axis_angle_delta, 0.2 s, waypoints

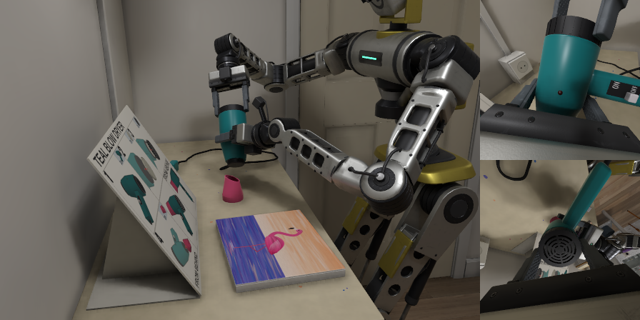R 449 -141 1012, 6 59 -81, -91 36 19, 74. L 460 -95 932, 49 -82 -32, -86 -37 -35, 77. Base. Camera 631 991 1248, -16 -93 -32, -98 19 -4

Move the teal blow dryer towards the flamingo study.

right position: 0.0 0.0 0.0; rotation: 0.35 0.47 -0.81 0.6; gripper: 7.2
left position: 0.0 0.0 0.1; rotation: -0.46 -0.17 0.87 0.6; gripper: 6.7
base: 0.0 0.0 0.0
